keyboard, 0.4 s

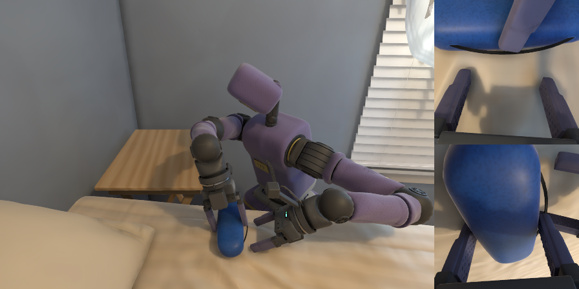R 27 413 434, 28 92 -28, 95 -31 -5, 60. L 93 437 425, -78 60 18, 22 0 98, 68. Camera 1172, 0 45 89, 100 0 0

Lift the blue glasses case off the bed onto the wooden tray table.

R> a2 f1 w1 l3 x9 L> a9 f5 w2 j1
